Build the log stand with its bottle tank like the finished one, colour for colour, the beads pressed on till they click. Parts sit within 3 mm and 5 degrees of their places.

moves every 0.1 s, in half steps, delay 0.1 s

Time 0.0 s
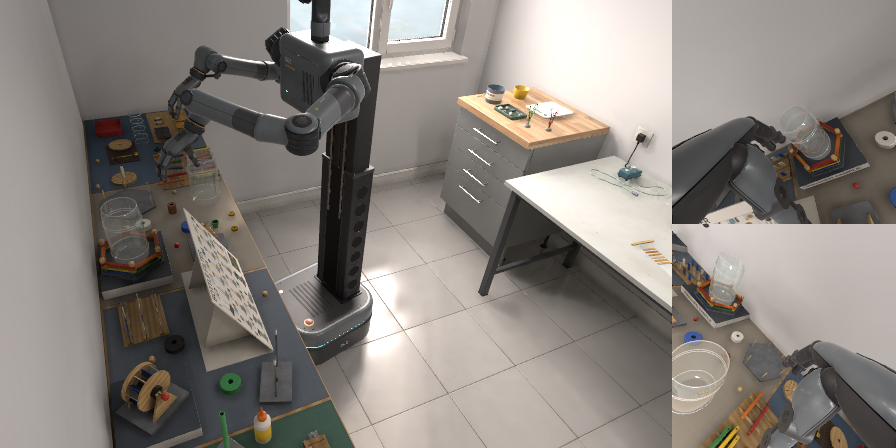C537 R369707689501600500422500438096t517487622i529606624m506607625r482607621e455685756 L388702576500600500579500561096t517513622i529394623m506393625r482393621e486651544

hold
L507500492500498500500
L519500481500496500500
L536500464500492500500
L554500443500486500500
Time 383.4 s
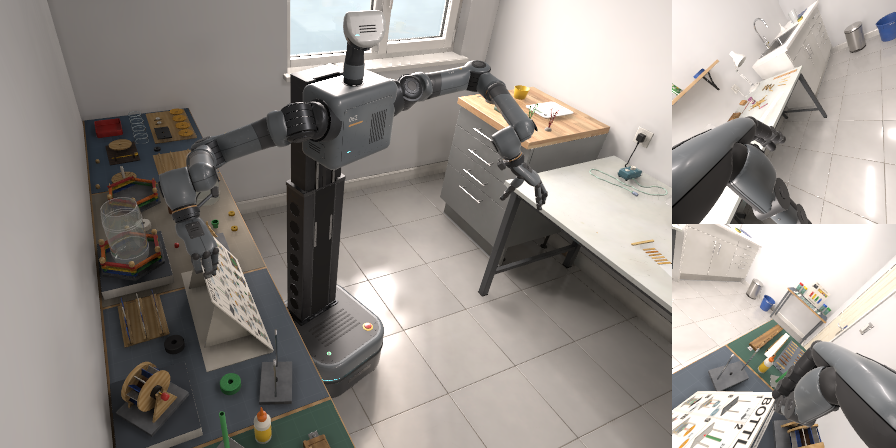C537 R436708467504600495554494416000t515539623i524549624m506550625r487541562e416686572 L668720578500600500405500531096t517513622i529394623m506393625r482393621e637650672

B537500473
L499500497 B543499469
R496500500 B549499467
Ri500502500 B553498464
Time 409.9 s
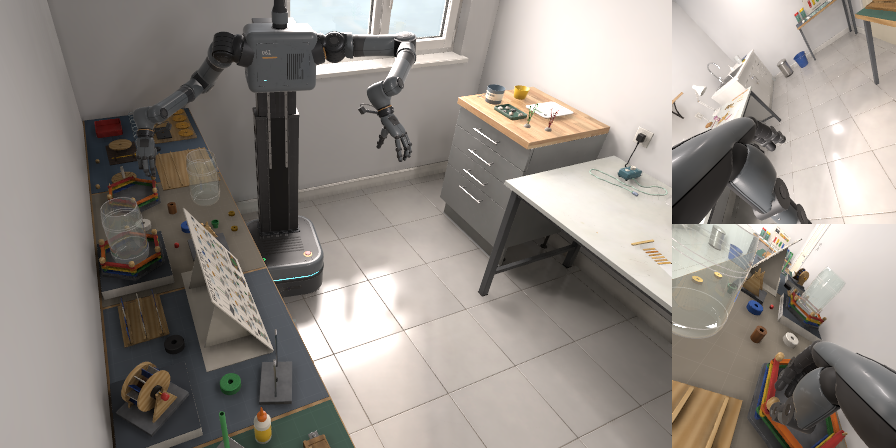C537 R329766671501600494513494401014t517531624i525562625m506562625r487540567e362708776 L564720654500600500430500572096t517513622i529394623m506393625r482393621e579651754

Rt500504500i499494500m500495500
Rt500504500i499494500m500495500
Rt500504500i500495500m500495500
Rt500504500m500495500
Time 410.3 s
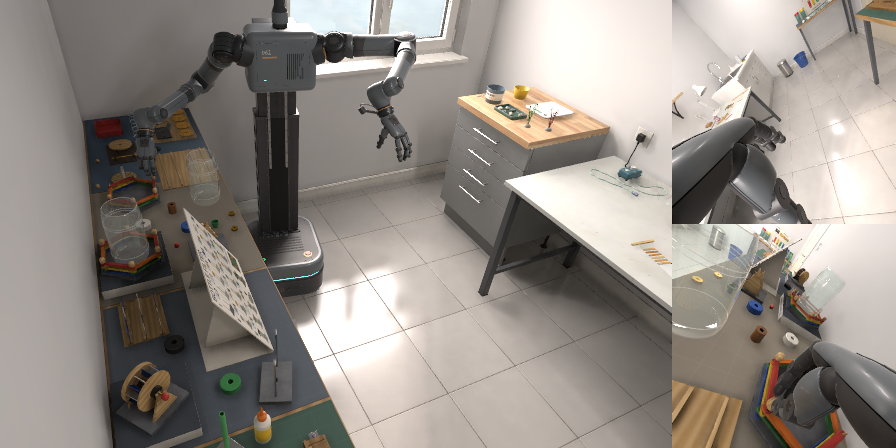C537 R329766671501600494513494401003t517536624i524555625m506556625r487540567e362708776 L564720654500600500430500572096t517513622i529394623m506393625r482393621e579651754

R500504500t500505500i500498499
R500506500t500502499i500498499m500498499
R500508500t501513495i499493497m500494497r500500498
R500510500t502521491i499488495m500490494r500500497
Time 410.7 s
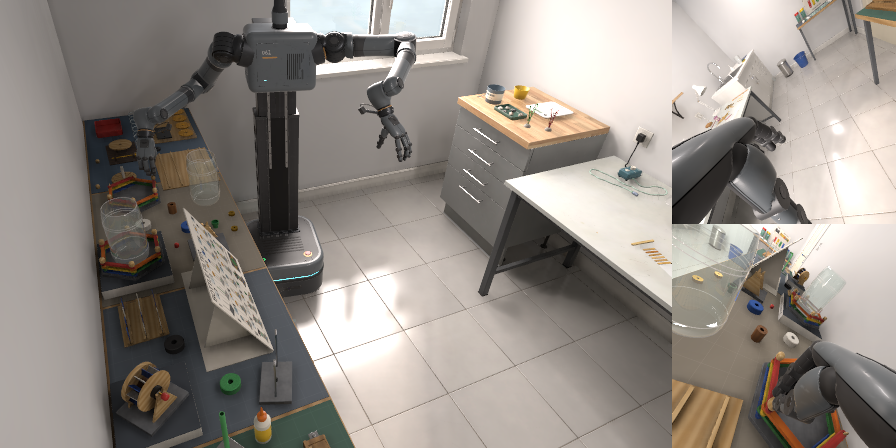C537 R329766671501600494513494401000t517540624i524552625m506551625r487540567e362709776 L564720654500600500430500572096t517513622i529394623m506393625r482393621e579651754

R500510500t501512496i499493497m500495498r500500497
R500510500t501507498i500495498m500498499r500500497
R500514500t503519492i499488495m500493496r500500497
R500518500t505531483i499482491m500487492r500500497
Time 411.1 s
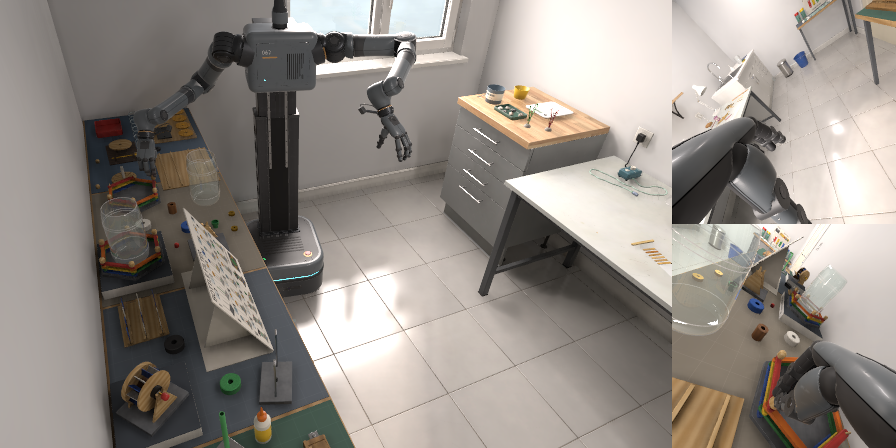C537 R329768671500600494513494401000t517542623i524552625m506548623r487540563e362709776 L564720655500600500430500572096t517513622i529394623m506393625r482393621e579650754

R500520500t505532482i498478490r500500497
R500524500t504527486i498481492m500489494
R498502498500500500500t504522489i499483493m500492495r500501498
R498502498502500500500t503517493i499486495m500495497
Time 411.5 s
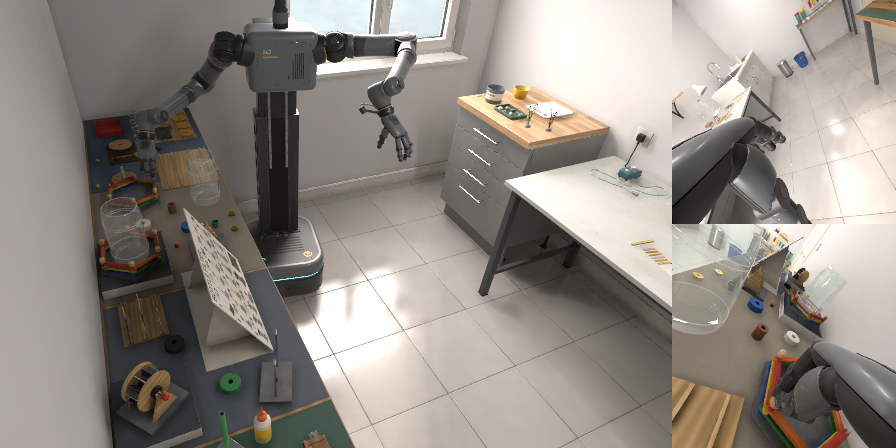C537 R329768671500600493513493401000t516544622i524551625m506547622r487540559e363709775 L565721655500600500430500572096t517513622i529394623m506393625r482393621e579650754

Rt502514495i499491496m500496498r500501500
R500504500i499489495r500501501
Rt502514495i499491496r500500502
Rt502514494
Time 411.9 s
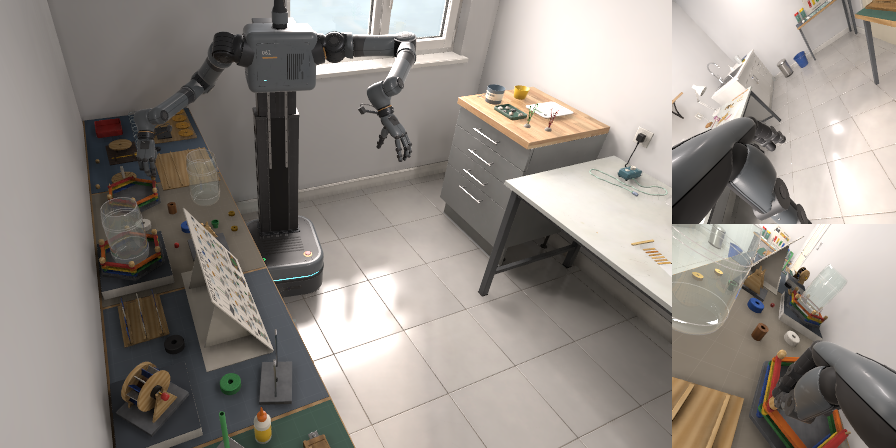C537 R329768671500600494513494401000t516543623i524551625m506548623r487542559e362709776 L564721655500600500430500572096t517513622i529394623m506393625r482393621e579651754

R500504500m500495497
R500490500502500498500t501503499i500501500m500506501r500500501
R498474500t500474505i502522504m500532506r500499504
R474460506504504504500t499452502i504544501m500550503r500499505
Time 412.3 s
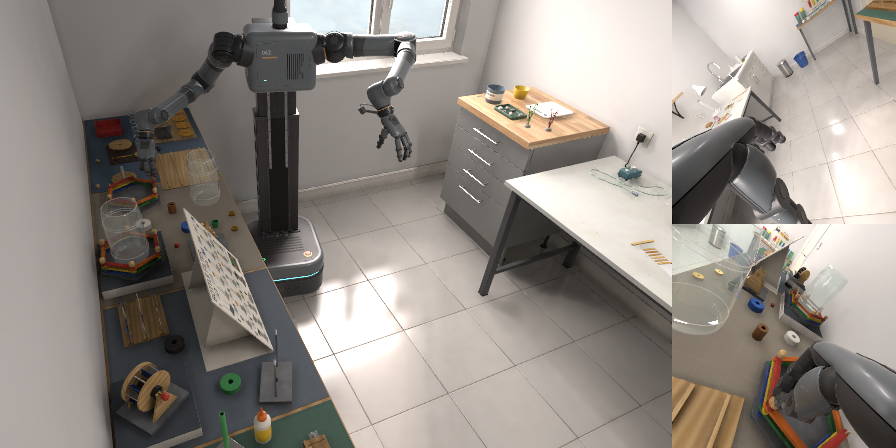C537 R329767671500600494513494401000t517543622i524553625m506549623r487541560e362709776 L564720654500600500430500572096t517513622i529394623m506393625r482393621e579651754

R445456516508510507500t500448497i504546497m500548499r500499505
R417470521513514511500m500529496
R401490524515516513500i502516496
R395500523517518513500
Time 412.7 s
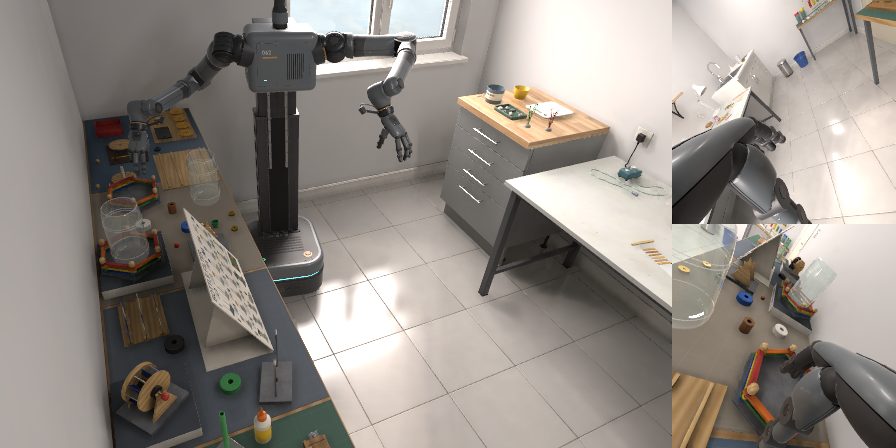C537 R318759674495600501507501400092t516491623i528597626m506603626r487540566e357705776 L565720655500600500430500572096t517513622i529394623m506393625r482393621e579651754

R395500523517518515500t500499500
R397500525515518515500
R399500526515518515500
R405510524515516513500
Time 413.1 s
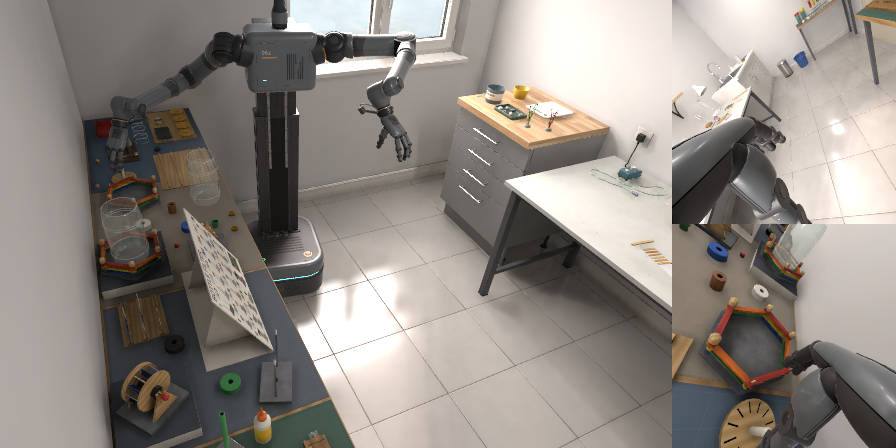C537 R295760680486598514493513401096t517487622i529605624m506607625r487540567e350702770 L564720654500600500430500572096t517513622i529394623m506393625r482393621e579650754

R417522519515514513500
R443538514511510509500
R470550508504506506500
R490550503
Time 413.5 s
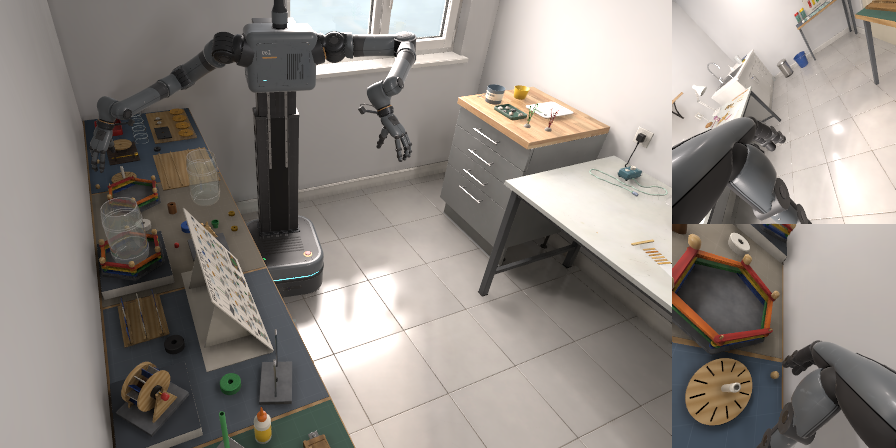C537 R277764685481595526481522404096t517487622i529605624m506607625r487540567e345701763 L564720654500600500430500572096t517513622i529394623m506393625r482393621e579650754

R500540502
R502524500
R502510500
hold
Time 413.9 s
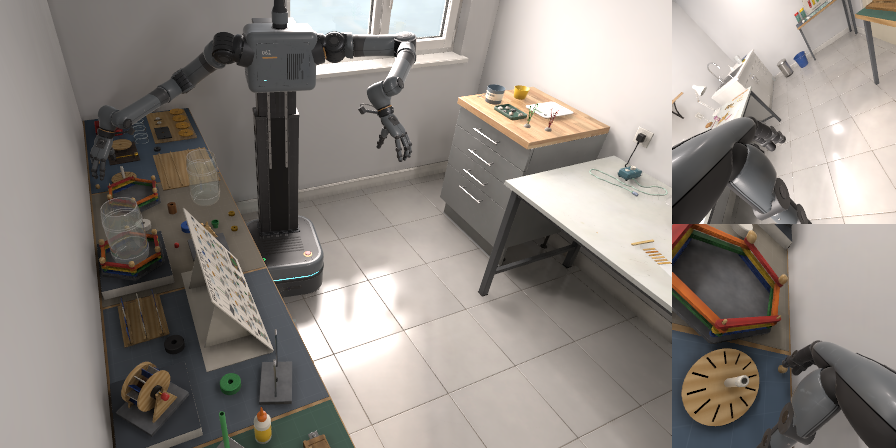C537 R276772685480594526480522405096t517487622i529605624m506607625r487540567e346703760 L564720654500600500430500572096t517513622i529394623m506393625r482393621e579650754

hold
Rt500496499i501506498m500507499
Rt499487494i501508496m500513497
Rt499484492m500512497
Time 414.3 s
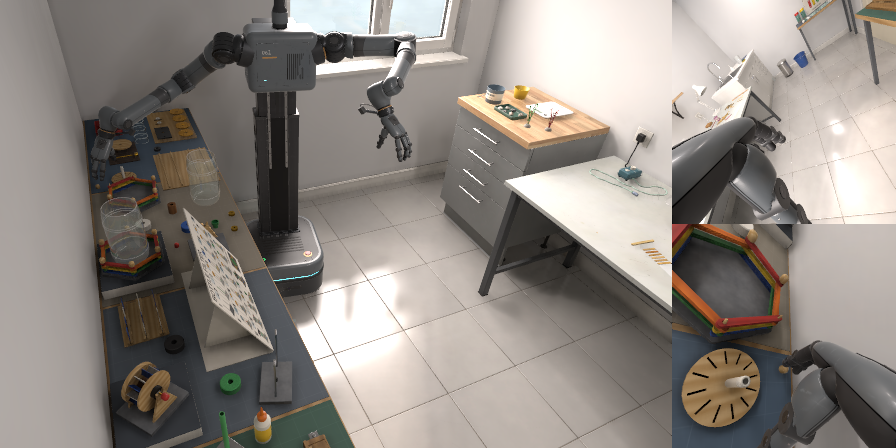C537 R276773685480594526480522404096t516485621i529608623m506611624r487540567e346704760 L564720654500600500430500572096t517513622i529394623m506393625r482393621e579651754

Rt499487493i501507497m500508498
Ri501507497m500504499
Ri501507497
Ri501508496
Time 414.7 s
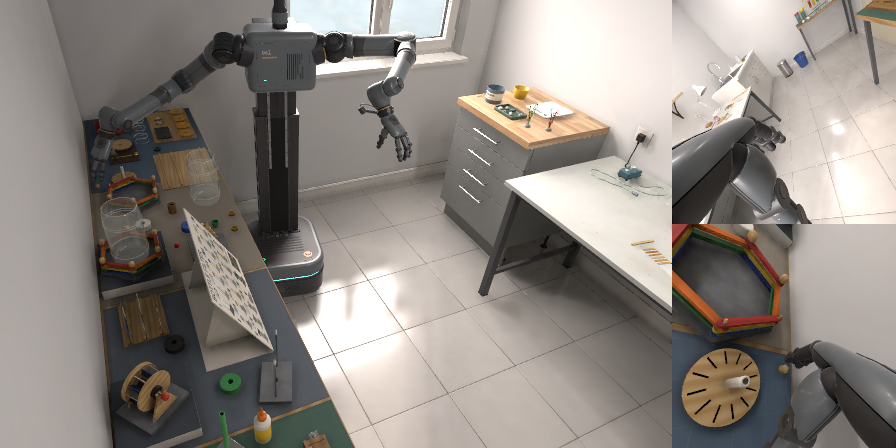C537 R276773685480594526480522404096t515470613i530615620m506622622r487540567e346704760 L564720654500600500430500572096t517513622i529394623m506393625r482393621e579651754

Ri501508495
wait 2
R500502500
R500504498500504500500
R500508496498506498500
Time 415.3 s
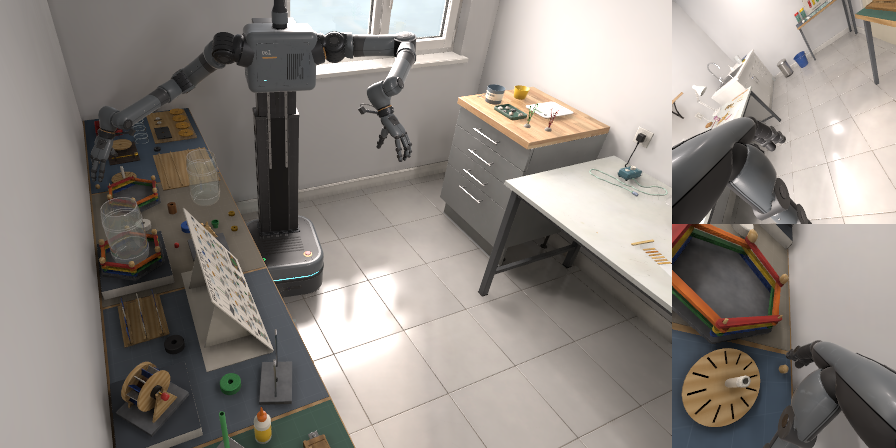C537 R276773685480594526480522404096t515470613i531620616m506622622r487540567e346704760 L564720654500600500430500572096t517513622i529394623m506393625r482393621e579651754

R500508494498506498500
R500508494498506498500
R500510494498506498500
R500510496498504498500
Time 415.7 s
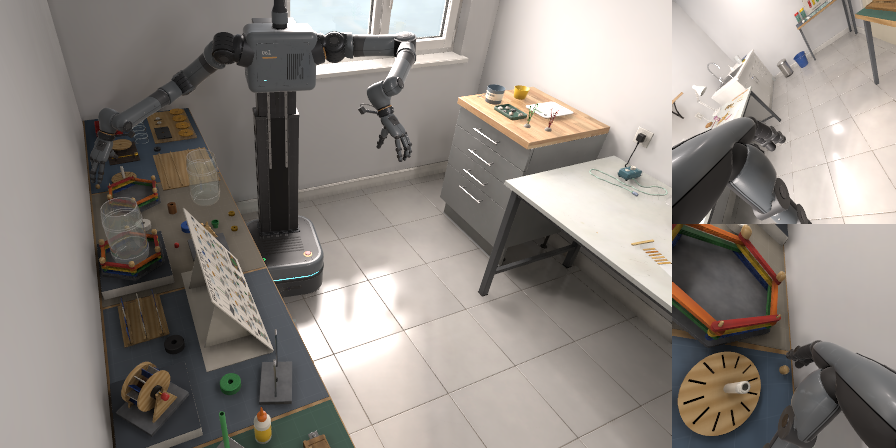C537 R276775684482595526476521405096t515470613i531621616m506622622r487540567e347705759 L564720654500600500430500572096t517513622i529394623m506393625r482393621e579651754

R500508494498504498500
R500508494498506500500
R500508496498506500500
R500510498
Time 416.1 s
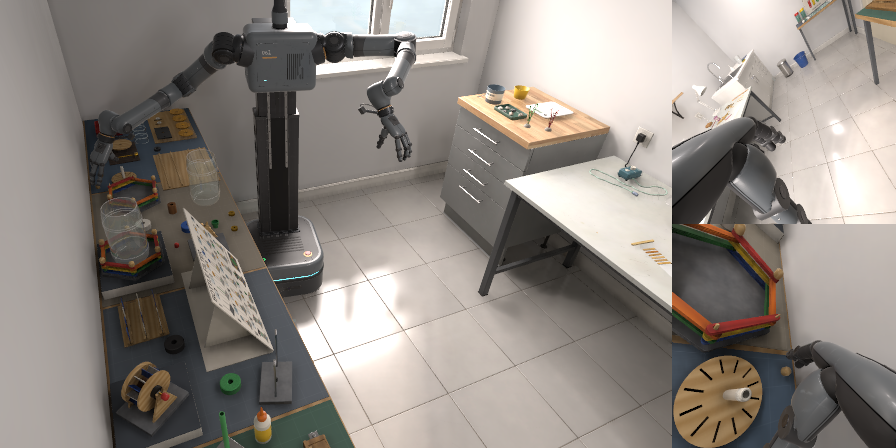C537 R276777683484596525473520406096t515470613i531621616m506622622r487540567e347706757 L564720654500600500430500572096t517513622i529394623m506393625r482393621e579651754

R500510500
R500510500
R500510500
R502510500
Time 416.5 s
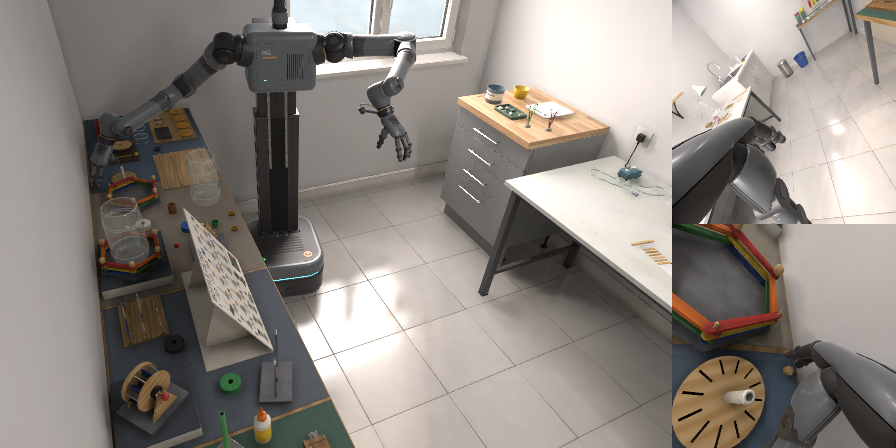C537 R276779683485596525471519406096t515470613i531621616m506622622r487540567e347707756 L564720654500600500430500572096t517513622i529394623m506393625r482393621e579651754

R502510500
R500510500
R500512500
R500510500
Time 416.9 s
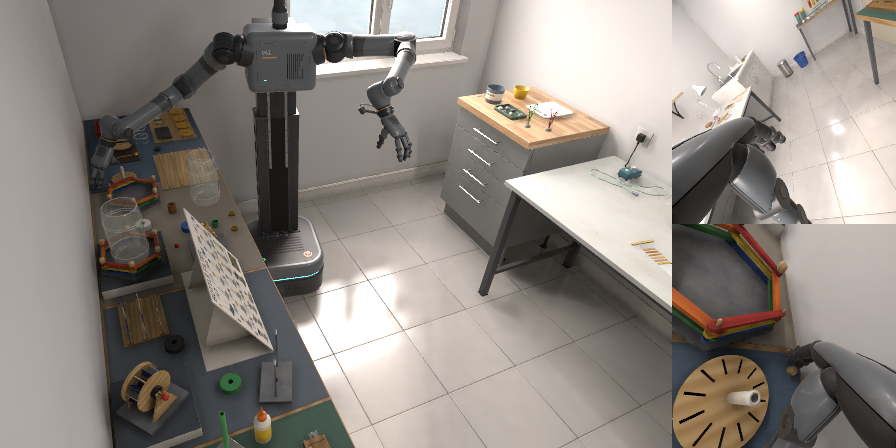C537 R276781683485596525471520406096t515470613i531621616m506622622r487540567e348708755 L564720654500600500430500572096t517513622i529394623m506393625r482393621e579651754

R500510500
R500510500
R500500502
Rm500501500
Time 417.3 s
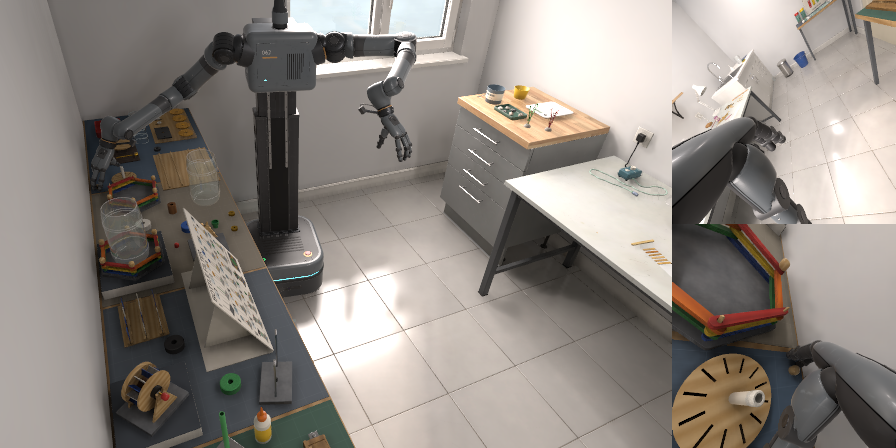C537 R276783683484596524471519406096t515470613i531621616m506622621r487540567e348708755 L565720655500600500430500572096t517513622i529394623m506393625r482393621e579650754

hold
hold
hold
hold
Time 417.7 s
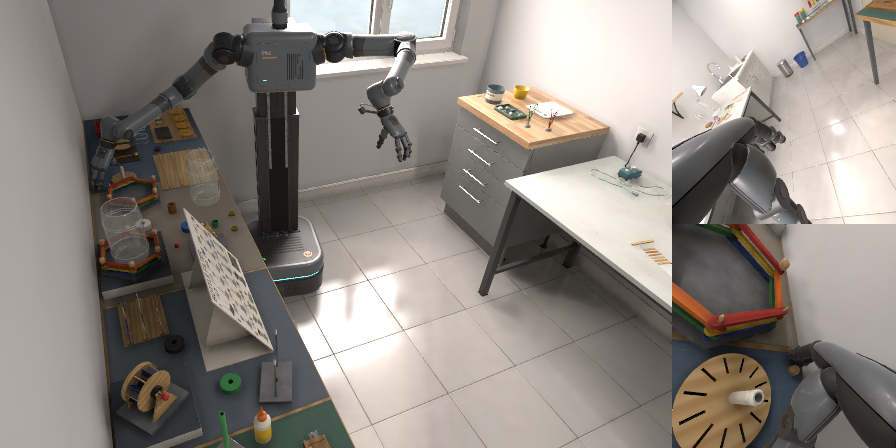C537 R276783683484596524471519406096t515470613i531621616m506622622r487540567e348708755 L564720654500600500430500572096t517513622i529394623m506393625r482393621e579651754

R501498508m500499500
R501496516
R502498524
R504498526
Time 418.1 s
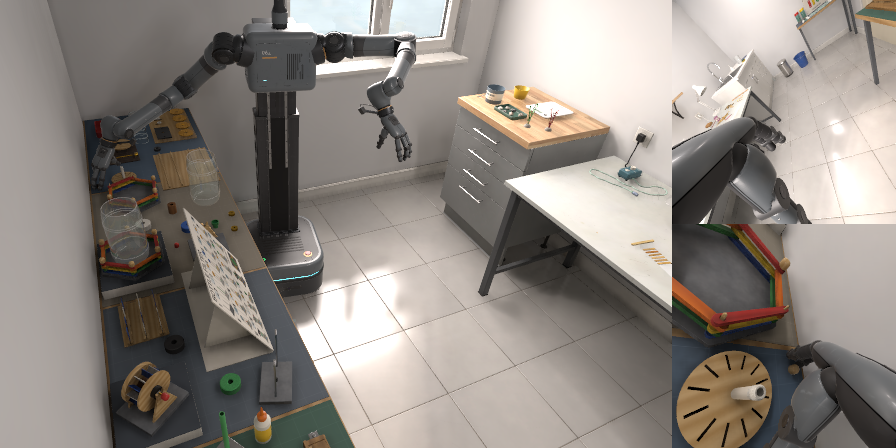C537 R276782684484596525471519406096t515470613i531621616m506622622r487540567e348708756 L564720654500600500430500572096t517513622i529394623m506393625r482393621e579651754

R504500526
R502500526
R504500526
R504500526
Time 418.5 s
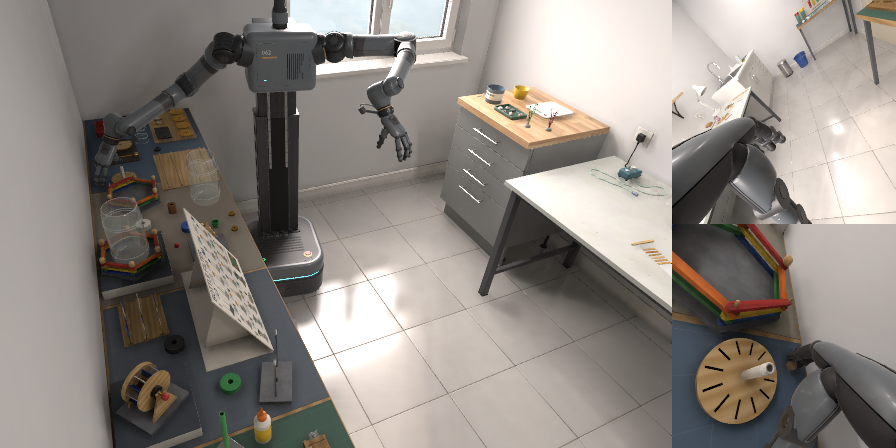C537 R277782690484596524471519406096t515470613i531622616m506622622r487540567e350707761 L564720654500600500430500572096t517513622i529394623m506393625r482393621e579651754

R502500524
R501500520
R501500514
hold
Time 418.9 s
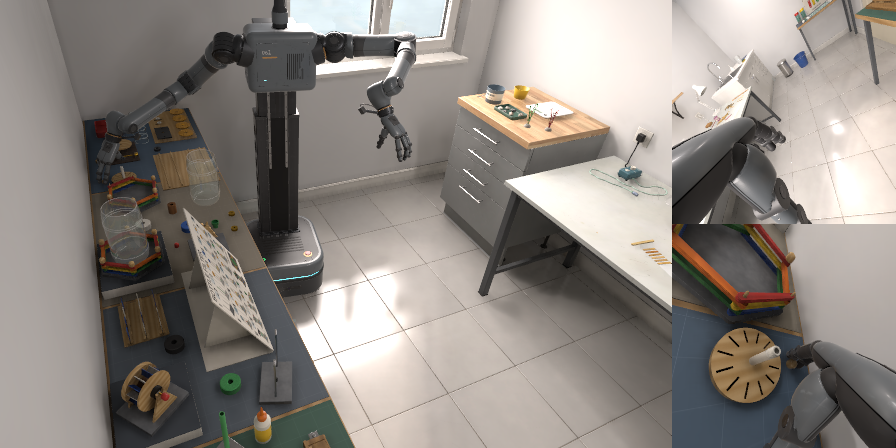C537 R277782695484596525471519406096t515470613i531622616m506622622r487540567e351706765 L564720654500600500430500572096t517513622i529394623m506393625r482393621e579651754

hold
hold
R500492496
R500484496
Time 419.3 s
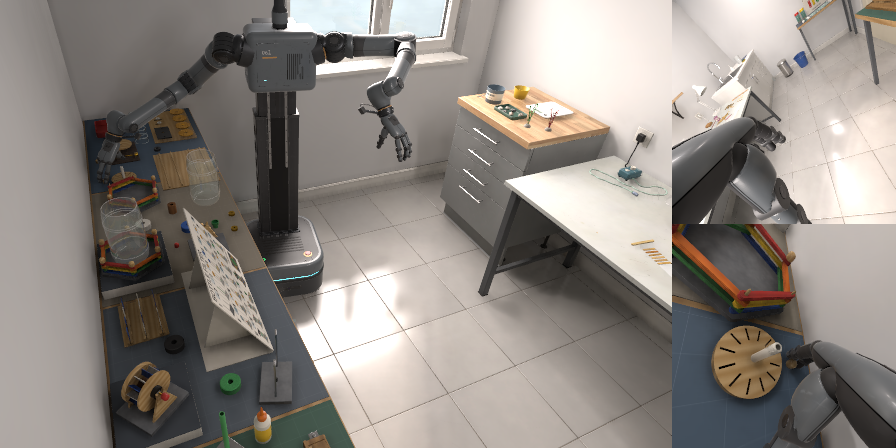C537 R277782696485596525471519406096t515470613i531622616m506622622r487540567e351706765 L564720654500600500430500572096t517513622i529394623m506393625r482393621e579651754

R500472496
R500464498
R500466500
R500476500
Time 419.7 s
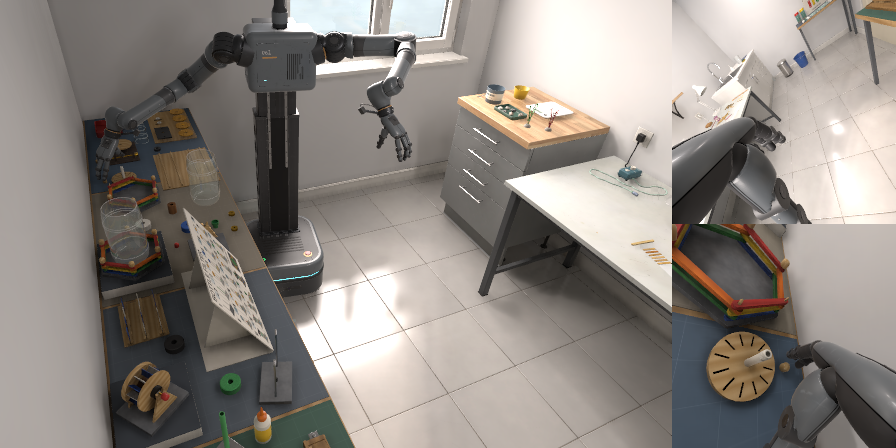C537 R277777695484596525471519406096t515470613i531622615m506622622r487540567e350705767 L564720654500600500430500572096t517513622i529394623m506393625r482393621e579651754

R500488500
hold
hold
R498484500
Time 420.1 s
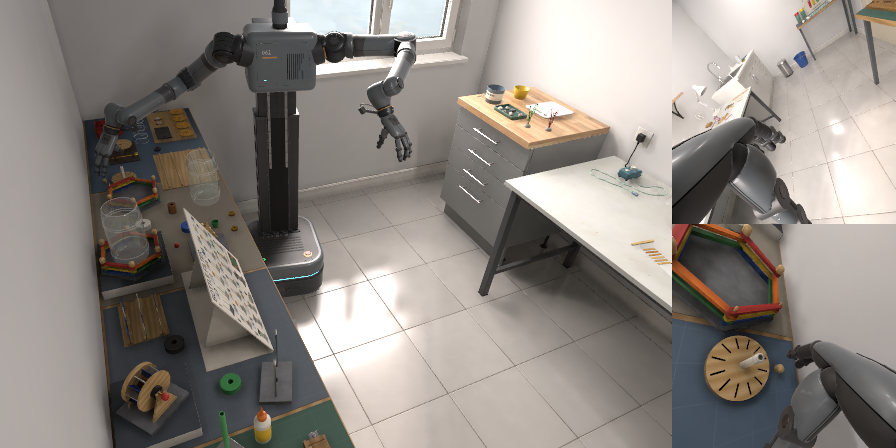C537 R277773695485596525471519406096t515470613i531622615m506622622r487540567e350704768 L564720654500600500430500572096t517513622i529394623m506393625r482393621e579651754

R500464502500502500500
R502446506500510500500
R505438514500520500500
R505450520500530500500
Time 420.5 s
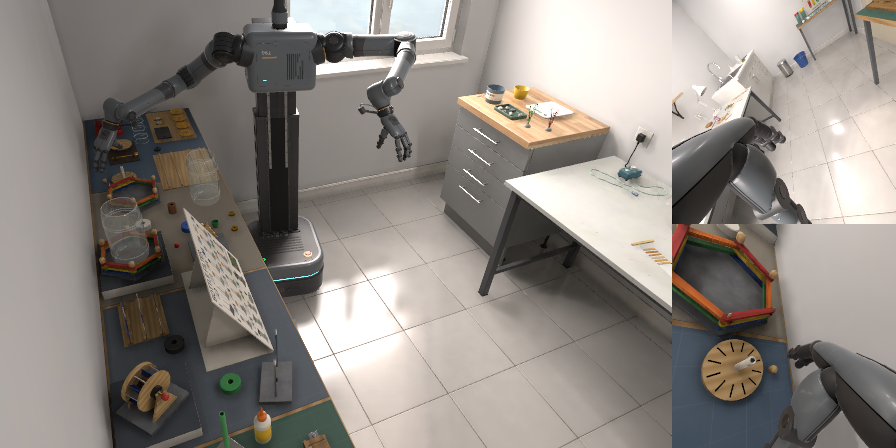C537 R277766695485596525468519407096t515470613i531622615m506622622r487540567e350702770 L564720654500600500430500572096t517513622i529394623m506393625r482393621e579651754

R508472524500536500500
R508488526500536502500
R508496526500536502500
R508498526500538502500
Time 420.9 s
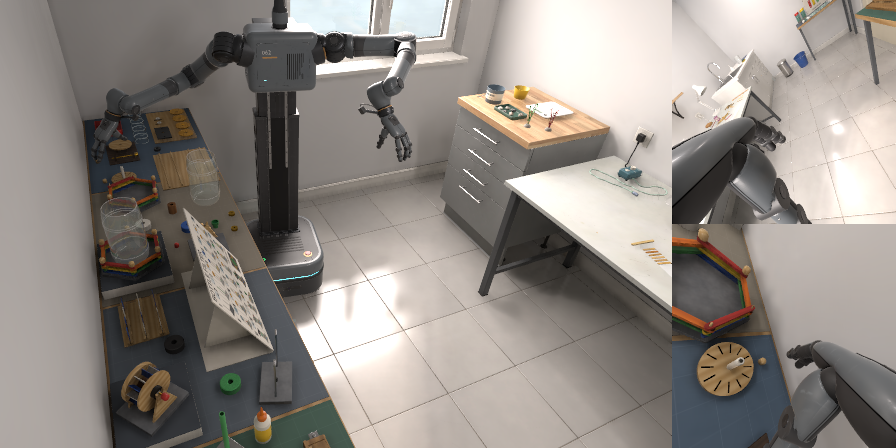C537 R279759700491596528446519418096t515470613i531622615m506622622r487540567e353703774 L564720654500600500430500572096t517513622i529394623m506393625r482393621e579651754

R506498524498538502500
R506500524498536502500
R503500522500536500500
R499500520500538500500
